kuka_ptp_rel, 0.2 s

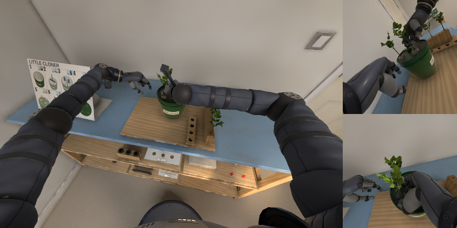R joints 80 29 -87 107 25 -72 141, 628 -5 187, 45 62 -65, 80 -59 -1, 0, tips 18 37 106, 19 52 108, 7 43 67, -10 41 60, -22 40 55. L joints 75 21 -64 38 127 -70 -78, 696 94 149, 7 -45 -89, -15 88 -45, 22, tips 15 -21 124, 15 -73 125, 6 -43 74, -10 -40 66, -21 -39 59. Torso joints 702. Camera 129 -6 562, 67 -5 -74, -8 -100 0

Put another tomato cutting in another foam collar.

R: PTP_REL {A1 0.05, A2 -0.01, A3 0.07, A4 0.03, A5 0.08, A6 -0.07, A7 -0.06}
R: SET_thumb({thumb_x 0.0, thumb_y -4.6, thumb_z 0.8})
R: SET_index({index_x 0.0, index_y 4.1, index_z 0.7})
L: PTP_REL {A1 -0.01, A2 0.05, A3 0.00, A4 0.11, A5 0.00, A6 0.03, A7 0.04}
L: GRIP(21.6)
